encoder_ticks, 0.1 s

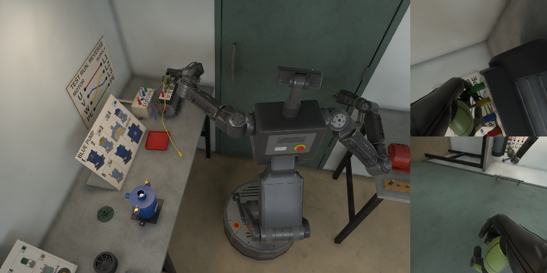R joints -42 40 52 131 89 -48 -101, 360 -423 965, 82 -31 -48, 35 94 0, 8, tips 17 31 106, 18 64 108, 7 43 74, -10 41 66, -22 39 59. L joints 96 46 -122 66 37 -95 41, 519 582 978, -55 74 -38, -80 -60 -1, 0, tips 16 -37 105, 20 -59 107, 6 -45 65, -10 -41 59, -21 -40 53. Torso joints 405. Base. Camera -823 370 2220, 61 -1 -80, -5 -100 -3
1568,2502,2638,3536,3065,1505,897,8,17,31,106,18,64,108,7,43,74,-10,41,66,-22,39,59,3135,2567,665,2794,2471,968,2510,0,16,-37,105,20,-59,107,6,-45,65,-10,-41,59,-21,-40,53,405,0,0,2048

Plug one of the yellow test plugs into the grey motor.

1568,2503,2638,3537,3064,1505,898,8,17,31,106,17,63,108,7,43,73,-10,41,65,-21,39,60,3130,2565,663,2793,2473,969,2510,10,18,-28,107,18,-66,108,6,-44,73,-10,-40,63,-21,-39,56,405,0,0,2048
